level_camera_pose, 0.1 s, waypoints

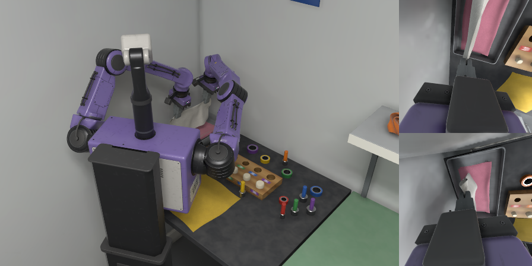R 14 996 1701, -17 97 17, 69 24 -69, 2. L -116 994 1573, -17 97 17, 69 23 -69, 2. Base. Camera 1159, -1 57 82, 100 2 0
R503749675483597517569524431002 L471748643483597517569523431002 B500500500

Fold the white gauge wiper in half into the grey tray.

R501750681473592527565538435000 L468750648473593527566538435000 B501500500
